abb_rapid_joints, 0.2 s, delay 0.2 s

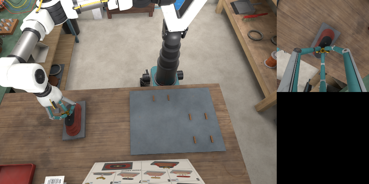R joints 83 83 -74 78 -92 94 -98, 476 -589 114, 0 0 -100, 4 -100 0, 15, tips 0 -14 199, 11 6 199, -13 7 199. Torso joints 305. Base. Camera 800 -266 822, -49 1 -87, 8 100 -3
MoveAbsJ [82.9,83.3,-74.4,77.6,-92.3,93.8,-98.1], vmax, fine, tool0;
g_MoveTo 15.4;
Set_thumb [0.0,-14.1,198.7];
Set_index [11.3,6.4,199.0];
Set_middle [-13.2,7.4,199.1];
Set_torso [304.6];
Set_base [0.0,0.0,0.0];

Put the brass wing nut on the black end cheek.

MoveAbsJ [82.0,83.3,-74.8,77.6,-92.2,92.6,-98.2], vmax, fine, tool0;
g_MoveTo 0.9;
Set_thumb [0.0,-2.1,194.7];
Set_index [-4.7,-2.6,191.9];
Set_middle [4.7,-3.5,192.1];
Set_base [0.0,-0.1,0.0];
